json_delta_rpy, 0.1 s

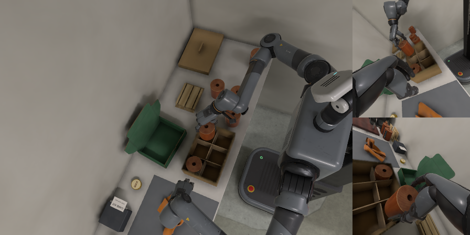R 475 36 204, 2 1 -100, 78 63 2, 50, tips 16 1 124, 28 91 125, 6 45 63, -14 43 56. L 428 365 243, 0 -1 -100, -17 99 -1, 26, tips 16 -25 124, 25 -68 125, 6 -68 125, -13 -40 67. Base. Camera 255 445 1468, 27 -29 -92, -91 -39 -14

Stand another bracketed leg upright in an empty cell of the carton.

{"right": {"position": {"x": 2.6, "y": -2.8, "z": -3.9}, "grip": 0.36}}
